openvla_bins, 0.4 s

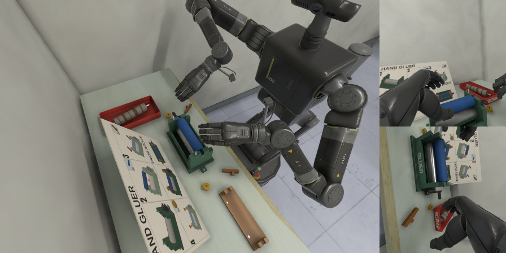R -13 -157 794, -53 24 82, -47 72 -51, 84, tips 15 -3 124, 21 96 126, 4 96 125, -12 96 122, -28 96 107. L 70 8 610, -71 2 71, 71 3 70, 65, tips 15 -6 125, 21 -87 126, 4 -85 125, -13 -87 121, -28 -89 109. Base. Camera 681, 2 -58 -82

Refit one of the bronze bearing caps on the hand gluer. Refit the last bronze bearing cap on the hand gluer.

128 128 128 128 128 128 223 128 128 128 128 128 128 128 128 128 128 128 128 128 128 128 128 128 128 128 128 128 189 128 141 126 124 115 127 130 158 89 130 166 87 133 169 94 128 128 128
